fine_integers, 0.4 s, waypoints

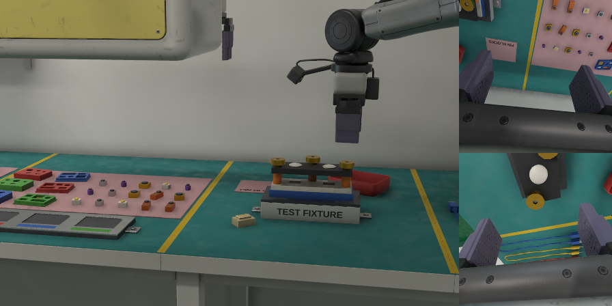R 448 -306 163, 0 0 -100, 100 -6 0, 94. L 448 -35 295, 0 0 -100, 0 100 0, 94. Base. Camera -658 -294 369, 96 18 -22, 18 -98 0
44750,-30632,16306,-22823,-21587,-24,9400,44760,-3462,29527,-7,31416,2,9400,0,0,0

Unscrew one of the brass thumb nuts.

44733,-30621,13831,-22945,-21462,-14,5400,44745,-3465,29518,-7,31419,0,9400,0,27,0
